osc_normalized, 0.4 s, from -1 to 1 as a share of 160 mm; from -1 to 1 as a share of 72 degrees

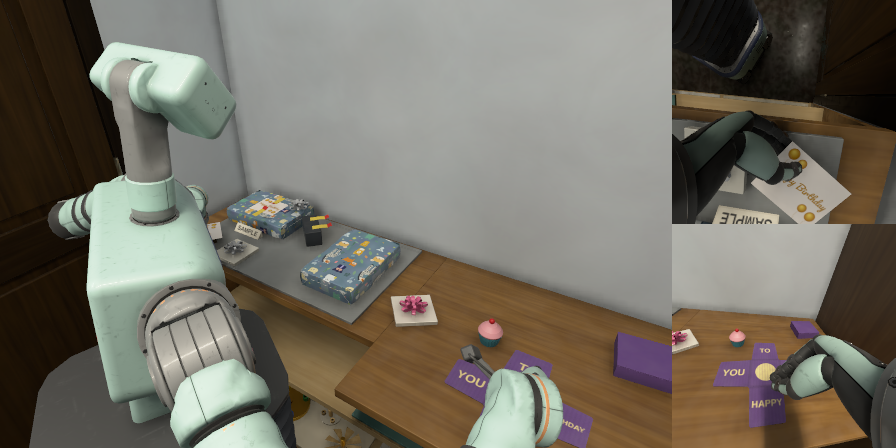R 474 -302 160, 0 56 -83, 100 -1 0, 0, tips 10 33 104, 18 39 104, 3 41 105. L 122 605 41, 10 83 -55, 7 55 83, 22, tips 12 -22 104, 18 -56 106, 3 -56 105. Base. Camera 62 -640 750, 33 80 -50, 91 -41 -5

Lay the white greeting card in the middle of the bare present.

[0.000, 0.000, 0.000, 0.000, 0.000, 0.000, 0.99, 0.000, 0.000, 0.000, 0.000, 0.000, 0.000, 0.000, 0.000, 0.000, 0.000, 0.000, 0.000, 0.000, 0.000, 0.000, 0.82, 0.000, -0.024, 0.000, 0.000, 0.048, -0.005, 0.000, 0.040, 0.000, 0.000, 0.000, 0.000]
